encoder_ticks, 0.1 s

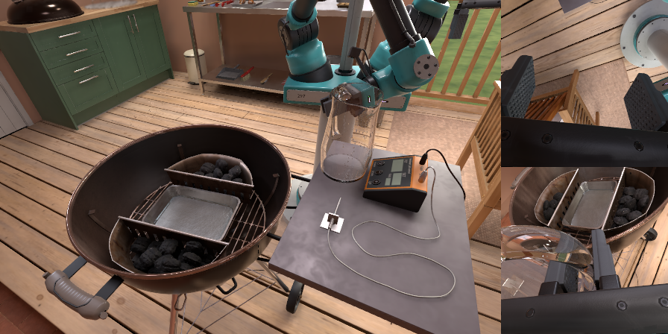R joints -32 57 97 97 -95 154, 555 -51 940, 39 -87 -29, -92 -37 -13, 18. L joints 3 4 120 154 -46 -34, 443 256 1087, 19 -1 -98, -70 -70 -13, 94. Camera 1211 -50 1255, -74 -25 -62, -28 96 -5
1685,2693,3156,3157,966,3800,18,2081,2092,3418,3802,1524,1665,94

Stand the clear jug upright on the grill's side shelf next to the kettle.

1685,2697,3155,3154,972,3824,0,2081,2091,3418,3802,1524,1665,94
